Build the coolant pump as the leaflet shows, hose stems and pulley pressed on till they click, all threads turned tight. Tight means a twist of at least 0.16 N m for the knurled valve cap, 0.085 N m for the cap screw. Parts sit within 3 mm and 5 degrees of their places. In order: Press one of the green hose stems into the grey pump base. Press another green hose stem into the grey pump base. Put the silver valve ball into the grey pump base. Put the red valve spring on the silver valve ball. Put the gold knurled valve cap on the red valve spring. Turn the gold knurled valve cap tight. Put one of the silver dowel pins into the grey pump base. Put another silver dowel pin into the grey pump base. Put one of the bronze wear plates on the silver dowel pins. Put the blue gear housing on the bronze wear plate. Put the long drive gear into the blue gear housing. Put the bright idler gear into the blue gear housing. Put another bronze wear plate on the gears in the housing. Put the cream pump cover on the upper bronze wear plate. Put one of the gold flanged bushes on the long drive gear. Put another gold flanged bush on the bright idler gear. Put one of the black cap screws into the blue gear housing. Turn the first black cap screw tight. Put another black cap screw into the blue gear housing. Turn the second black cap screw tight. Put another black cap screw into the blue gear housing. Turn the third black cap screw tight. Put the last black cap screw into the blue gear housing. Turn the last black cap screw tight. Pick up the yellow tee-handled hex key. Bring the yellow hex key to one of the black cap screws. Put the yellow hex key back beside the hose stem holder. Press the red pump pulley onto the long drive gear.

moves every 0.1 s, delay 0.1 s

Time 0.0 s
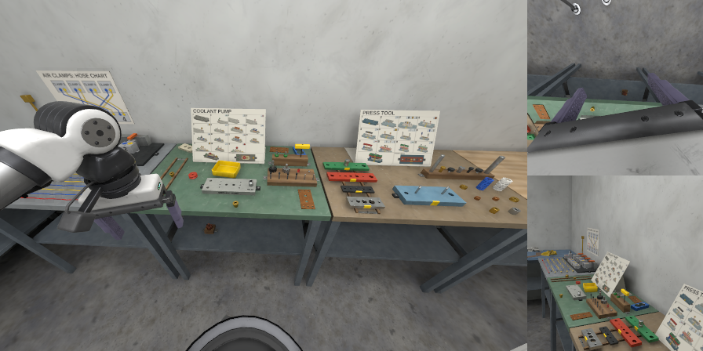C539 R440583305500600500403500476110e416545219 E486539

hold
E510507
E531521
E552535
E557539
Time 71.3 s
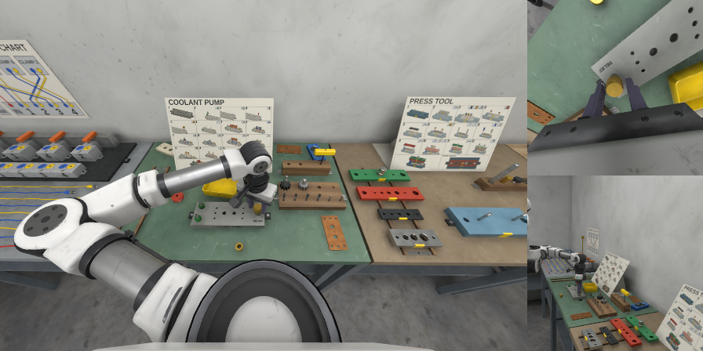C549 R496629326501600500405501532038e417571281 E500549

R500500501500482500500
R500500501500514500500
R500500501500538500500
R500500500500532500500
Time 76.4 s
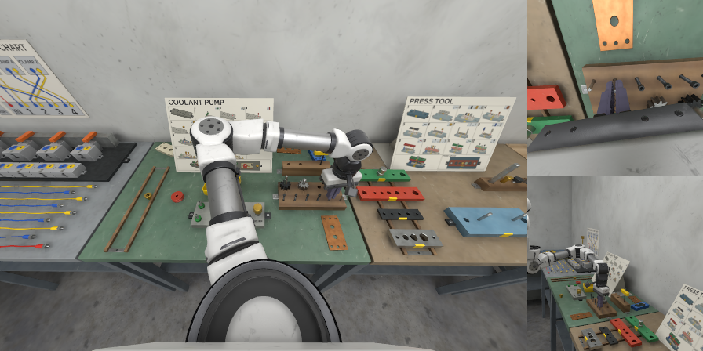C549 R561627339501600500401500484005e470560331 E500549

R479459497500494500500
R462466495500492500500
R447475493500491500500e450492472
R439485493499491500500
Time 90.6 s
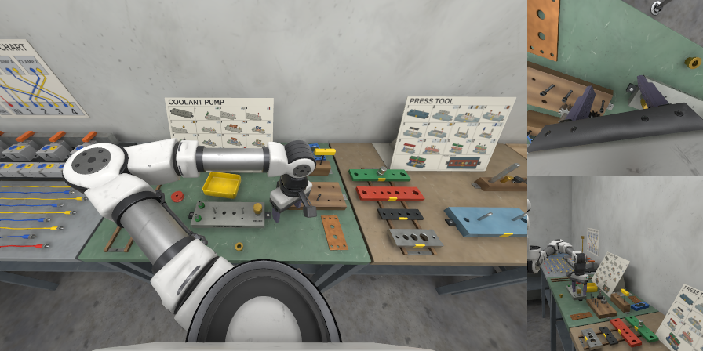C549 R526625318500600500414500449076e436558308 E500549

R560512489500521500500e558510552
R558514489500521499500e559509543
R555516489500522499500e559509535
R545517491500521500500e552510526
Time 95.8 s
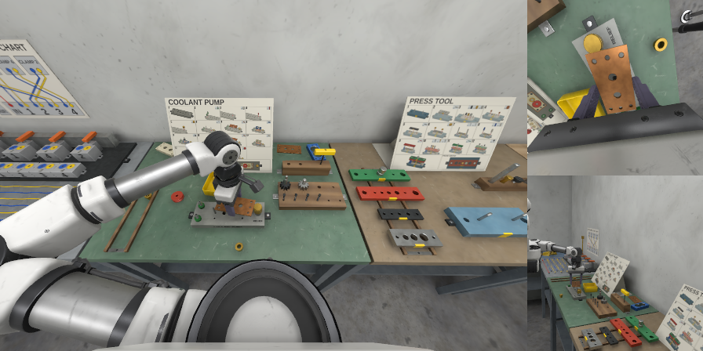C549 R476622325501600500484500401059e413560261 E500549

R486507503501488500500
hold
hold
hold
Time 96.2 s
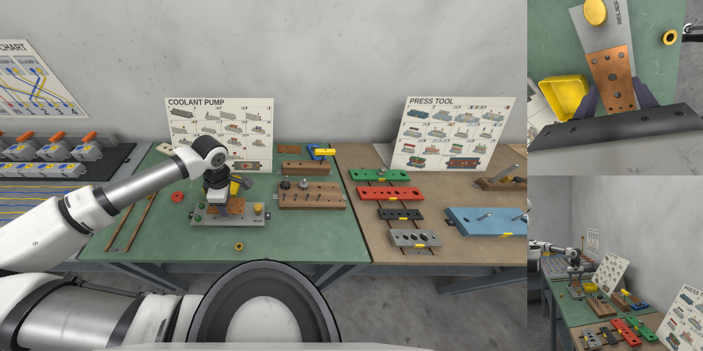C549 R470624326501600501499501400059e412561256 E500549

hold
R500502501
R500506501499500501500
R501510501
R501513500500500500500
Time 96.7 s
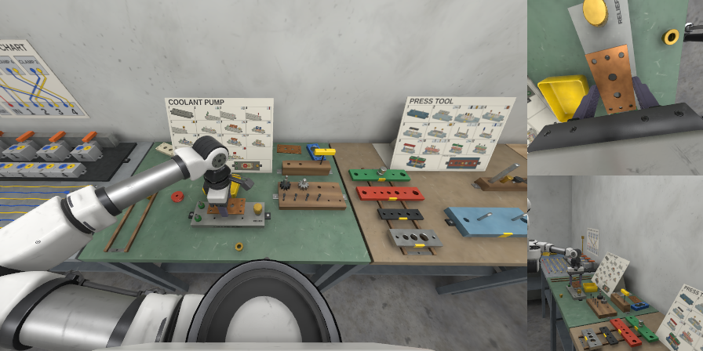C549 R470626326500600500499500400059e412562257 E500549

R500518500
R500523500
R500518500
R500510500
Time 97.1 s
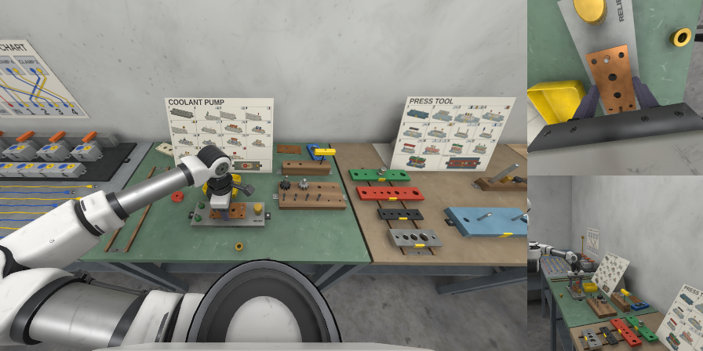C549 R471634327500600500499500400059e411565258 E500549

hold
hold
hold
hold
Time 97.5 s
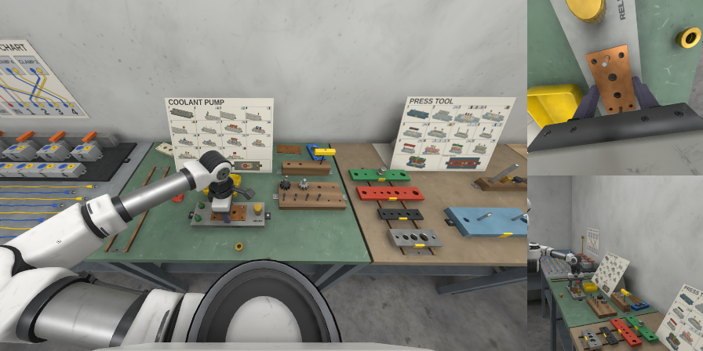C549 R471637327500600500499500400059e411567258 E500549

hold
hold
hold
hold
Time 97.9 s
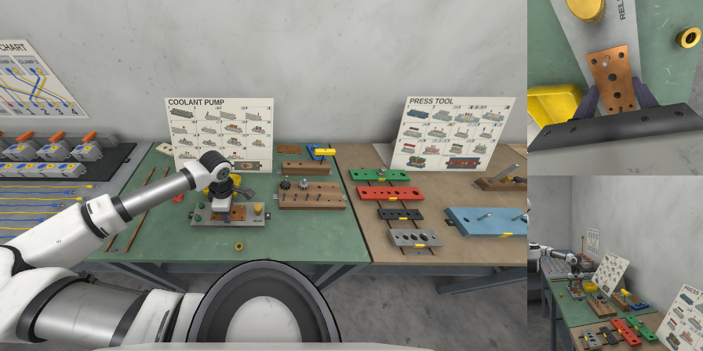C549 R471637327500600500499500400059e411567258 E500549

hold
hold
R500500500500500500513
hold
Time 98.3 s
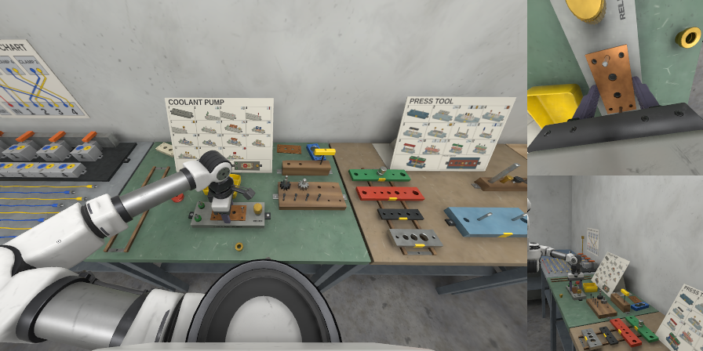C549 R471637327500600500499500400059e411567258 E500549

hold
hold
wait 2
R500497500
R500491500
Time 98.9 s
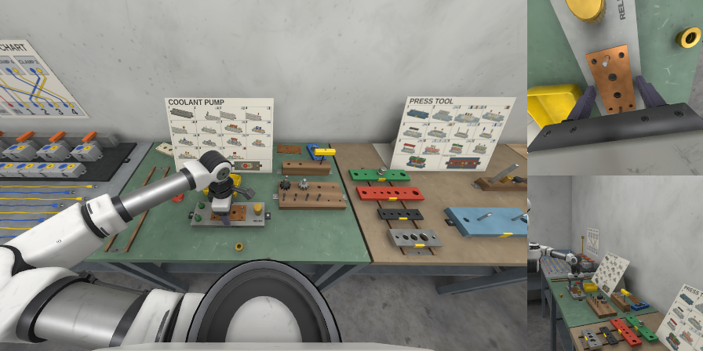C549 R471637327500600500499500400072e411567258 E500549

R503481506500496500500
R507470516500489500500
R515466528500483500500
R525468537500480500500
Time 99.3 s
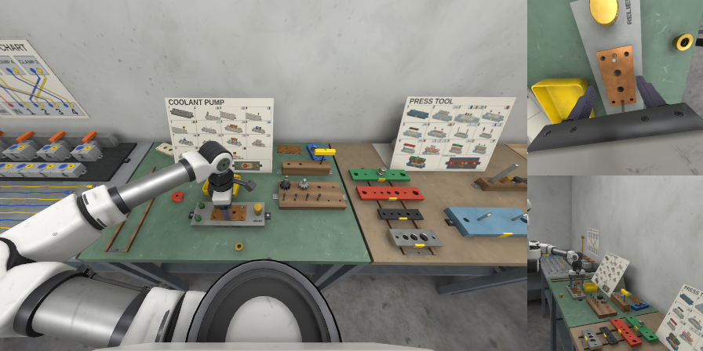C549 R473627331500600500510500400072e413560265 E500549

R534475542500478500500
R539482543500478500500
R542488543500478500500
R544493543500478500500
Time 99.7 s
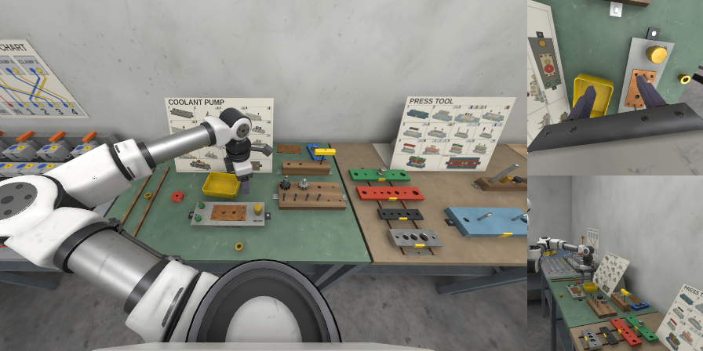C549 R488617349500600500541500409072e424553289 E500549

R545496542501478500500
R545499542501478500500
R546502541501478499500
R547504540501478499500
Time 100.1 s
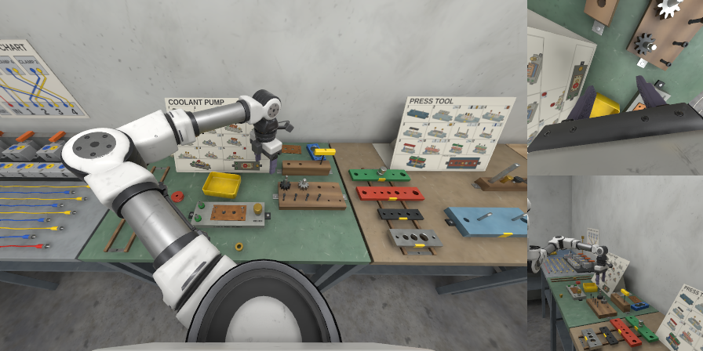C549 R507615367500600499569499427072e441552310 E500549

R547507539501478500500
R547508539500478500500
R547510538500479500500
R548511537501478500500
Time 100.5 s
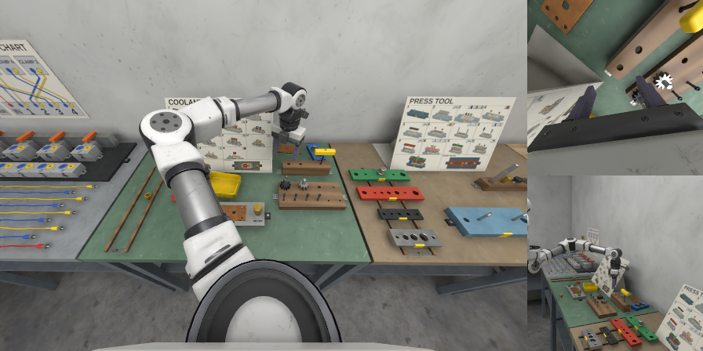C549 R528618384501600499589499454072e462554326 E500549

R548513536501478500500
R549515535501478500500
R548518532501478500500
R547521527501478500500
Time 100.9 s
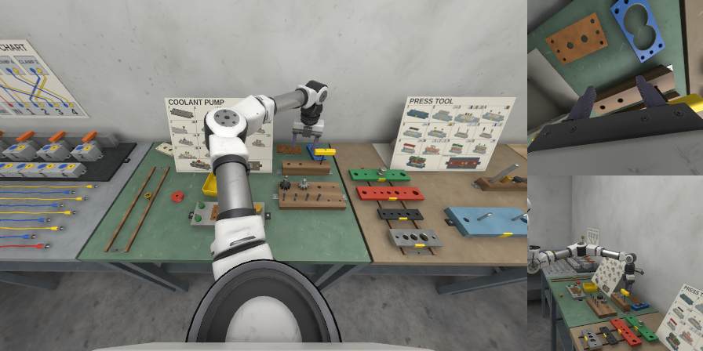C549 R550623399501600499599499485072e489561335 E500549

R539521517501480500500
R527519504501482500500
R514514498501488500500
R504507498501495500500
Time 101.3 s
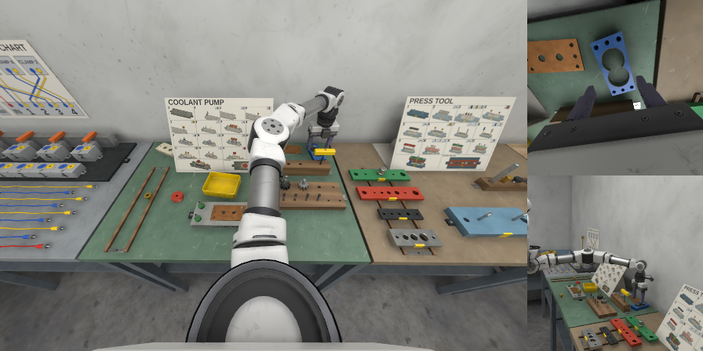C549 R564630404501600499599499511072e503566337 E500549

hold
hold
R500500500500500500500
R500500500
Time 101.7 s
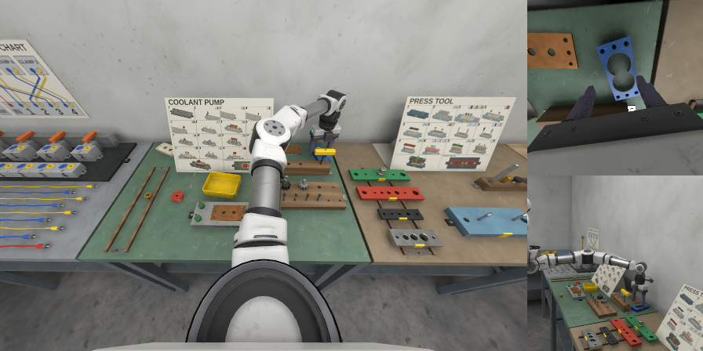C549 R565632404501600500599499516072e503566337 E500549

R506504499500497500500
R517510498500493500500
R520515498500493500500
R512516499500496500500
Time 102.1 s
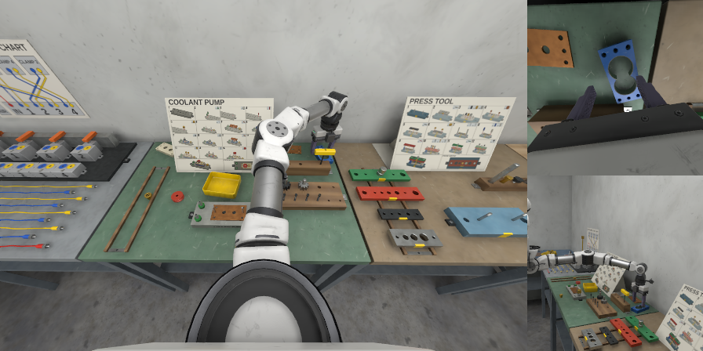C549 R570635403501600500598499522072e509569337 E500549

R502514500
R499511500
R500507500
hold
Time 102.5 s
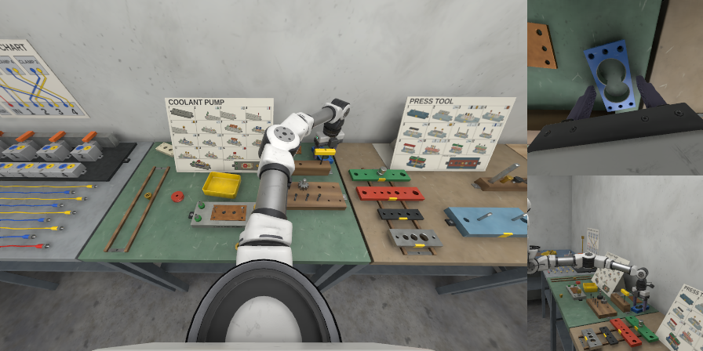C549 R571640403501600500597499524072e510572337 E500549

hold
R500500500500500500460
R500500500500500500460
R500500500500500500460
hold
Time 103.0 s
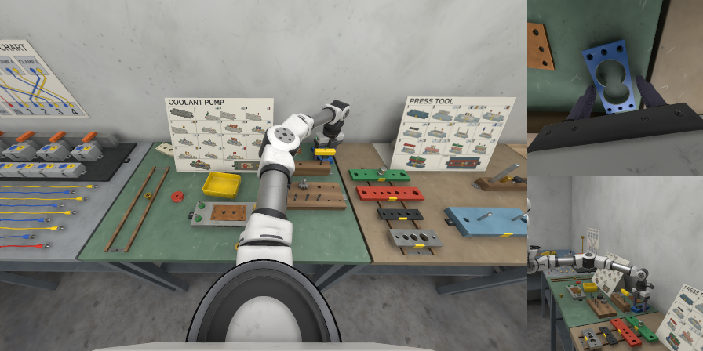C549 R571641403501600500597499524068e509572337 E500549

R500500500500500500460
R500500500500500500460
R500500500500500500490
R500500500500500500490
R500500500500500500490
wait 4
R500496500
R497490500500501500500
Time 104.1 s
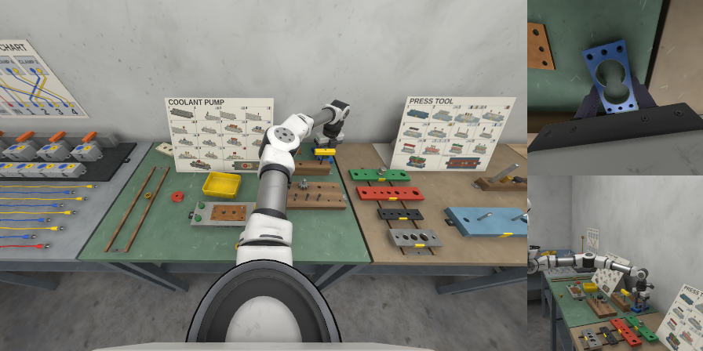C549 R571641403501600500597499524055e509572337 E500549

R486480500501506500500
R472473499501512500500
R461467497501517499500
R455465495501520499500
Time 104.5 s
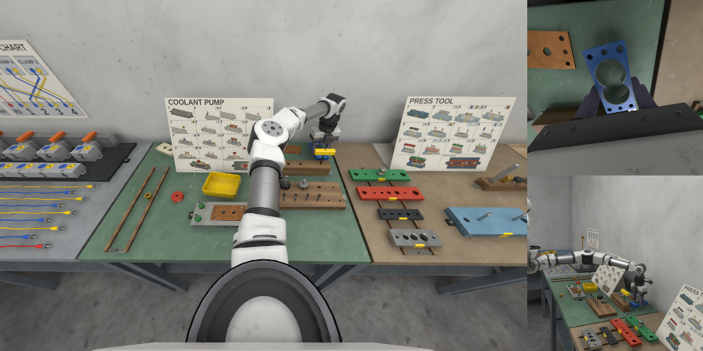C549 R561631403502600501600498508055e497565337 E500549

R452469489501521500500
R452475481500522500500
R451481474500523500500
R451486469500524500500
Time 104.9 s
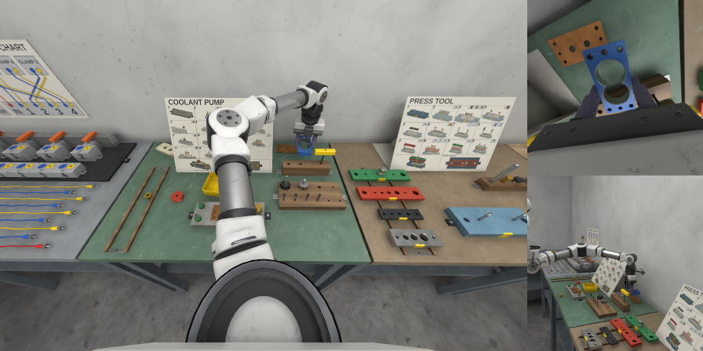C549 R543621397502600502598498480055e479558333 E500549

R452490464500524500500
R452493461500524500500
R452495458500524500500
R452496456500524500500e448500462
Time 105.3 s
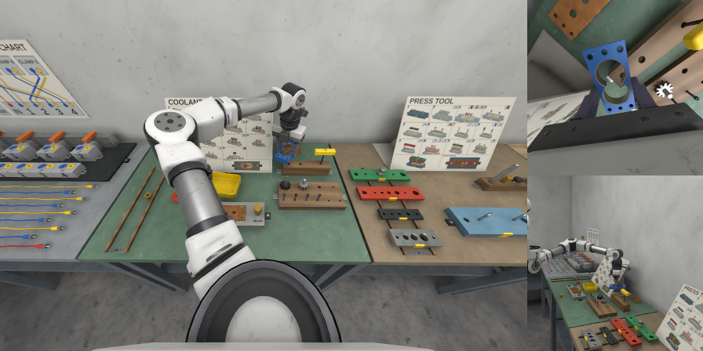C549 R519618379503600502582499443055e449553318 E500549

R452497455499525500500
R452499455499525501500
R453500454500525501500
R454501453500525500500
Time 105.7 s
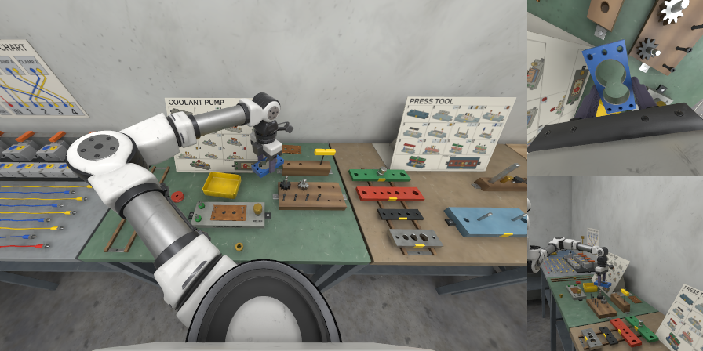C549 R498618359502600501555500417055e429553298 E500549

R454503452499525500500
R454505451499525501500
R455507451500525501500
R458508453500525501500
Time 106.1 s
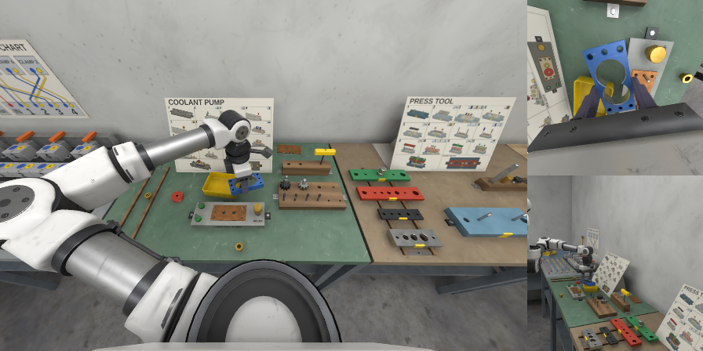C549 R479620339501600501521501402055e416557272 E500549

R468507462500520501500
R478506473499514500500
R489504486499507500500
hold
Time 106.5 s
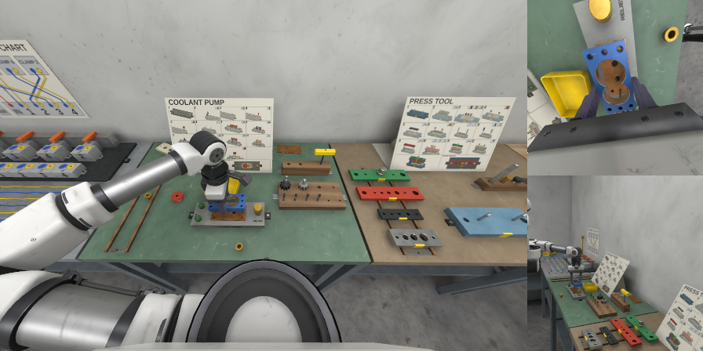C549 R468623327500600500499500400055e412560256 E500549

hold
hold
R500501500
R500505500
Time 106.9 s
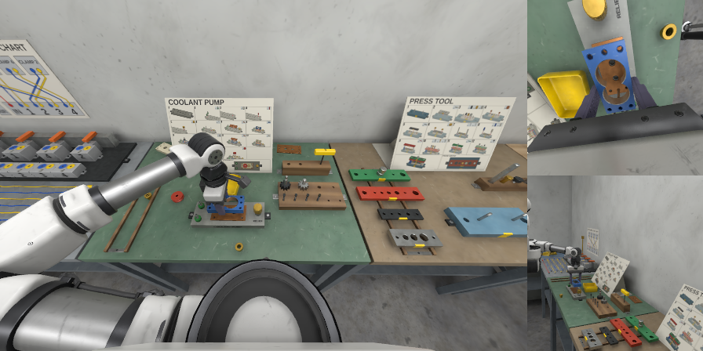C549 R468623326500600500499500400055e412560255 E500549

R501509500
R501512500
R500516500
R500518500
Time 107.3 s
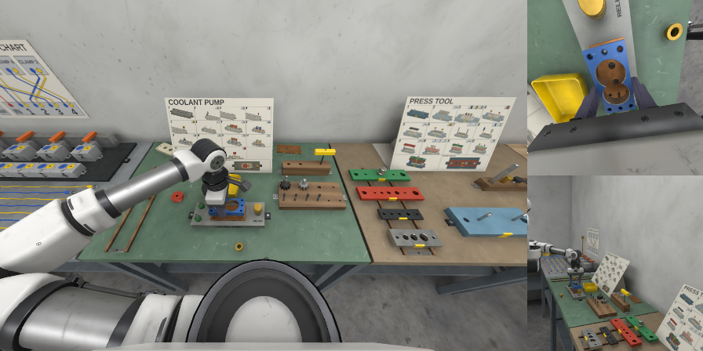C549 R468630327500600500499500400055e411563256 E500549

R500514500
R500508500
hold
hold
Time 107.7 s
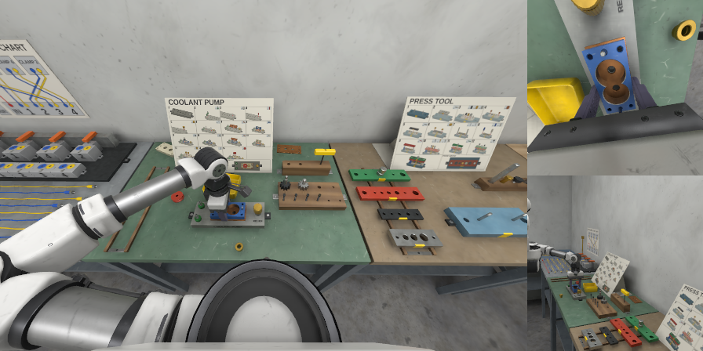C549 R468634327500600500499500400055e411566256 E500549

R500499500
hold
hold
R500500500500501500513
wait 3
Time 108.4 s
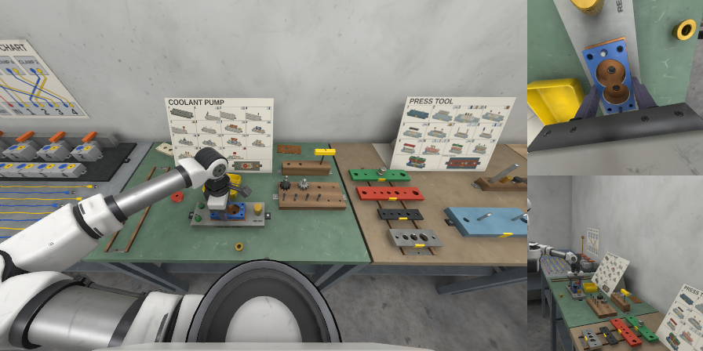C549 R468634327500600500498500400055e411566256 E500549

hold
hold
R500498500
R500487500
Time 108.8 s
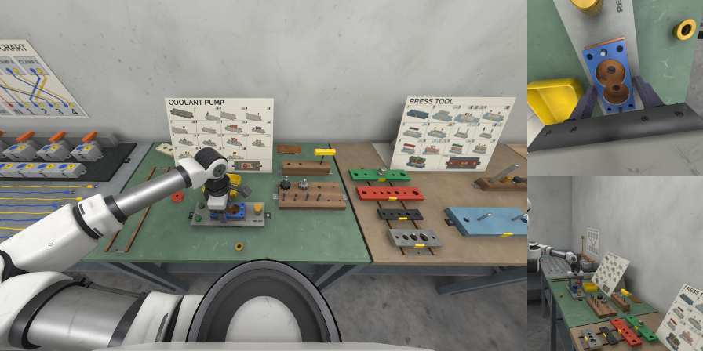C549 R468634327500600500498500400068e411566256 E500549

R503475501500500500460
R514472507
R527475515
R539481521
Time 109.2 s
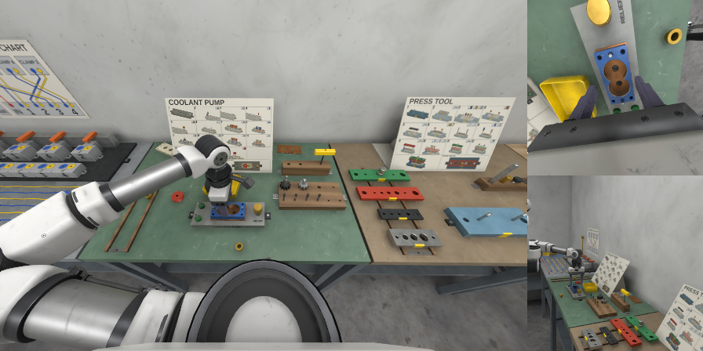C549 R474623330500600500498500400068e413560263 E500549

R546485524
R549487526
R550489527
R550491527
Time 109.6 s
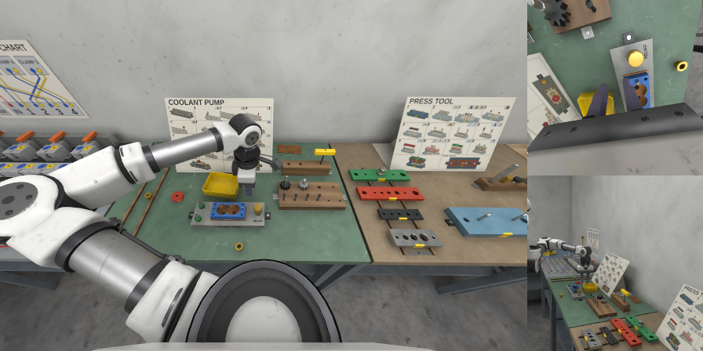C549 R495617341500600500498500400028e422555286 E500549

R550493526
R548496525
R545499524501499499500
R535503519
